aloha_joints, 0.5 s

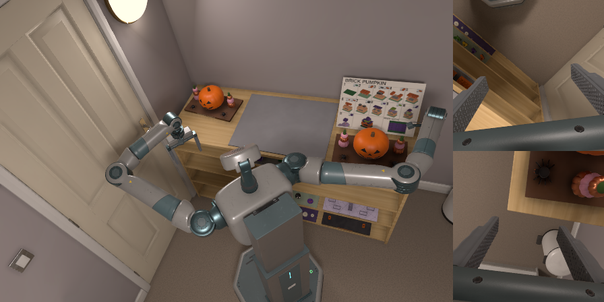R joints 83 143 -81 82 -85 96 -101, -108 -833 175, 0 0 -100, 66 -75 0, 90. L joints 112 34 -87 111 -67 97 -100, 507 127 293, 0 0 -100, 0 100 0, 128. Torso joints 680. Base. Camera -650 233 1581, 62 -17 -76, -47 -86 -20
[1.961, 0.590, -1.526, 1.945, -1.169, 1.691, -1.753, 1.00, 1.452, 2.491, -1.411, 1.428, -1.486, 1.668, -1.768, 0.71, 0.680, 0.000, 0.000, 0.000]

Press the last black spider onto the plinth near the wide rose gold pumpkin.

done
